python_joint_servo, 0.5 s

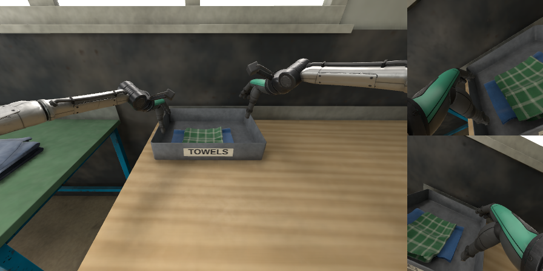R joints 130 34 -123 71 93 -27 48, 762 -158 222, 30 30 -91, 95 -1 31, 96, tips 15 -12 123, 21 106 124, 4 106 125, -12 107 122, -27 101 104. L joints 113 30 -109 62 77 -36 47, 784 161 143, 25 -15 -96, -97 0 -25, 96, tips 15 12 123, 22 -106 124, 4 -106 125, -13 -107 121, -28 -104 102. Torso joints 179. Base. Head 0 20. Camera 191 0 444, 84 0 -54, 0 -100 0
right.servo_j([2.262, 0.592, -2.154, 1.244, 1.630, -0.478, 0.836])
right.gripper.move(0.096)
right.move_thumb(0.015, -0.012, 0.123)
right.move_index(0.021, 0.106, 0.124)
right.move_middle(0.004, 0.106, 0.125)
right.move_ring(-0.012, 0.107, 0.122)
right.move_little(-0.027, 0.101, 0.104)
left.servo_j([1.980, 0.517, -1.906, 1.078, 1.340, -0.629, 0.821])
left.gripper.move(0.096)
left.move_thumb(0.015, 0.012, 0.123)
left.move_index(0.022, -0.106, 0.124)
left.move_middle(0.004, -0.106, 0.125)
left.move_ring(-0.013, -0.107, 0.121)
left.move_little(-0.028, -0.104, 0.102)
torso.move(0.179)
base.move(0.000, 0.000, 0.000)
head.move(0.001, 0.353)

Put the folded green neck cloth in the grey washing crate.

right.servo_j([2.264, 0.592, -2.157, 1.248, 1.625, -0.477, 0.843])
right.move_ring(-0.012, 0.106, 0.122)
right.move_little(-0.028, 0.104, 0.103)
left.servo_j([1.981, 0.520, -1.908, 1.082, 1.336, -0.628, 0.825])
left.move_index(0.021, -0.106, 0.124)
left.move_ring(-0.013, -0.106, 0.122)
left.move_little(-0.028, -0.104, 0.103)
base.move(-0.128, -0.001, -0.003)
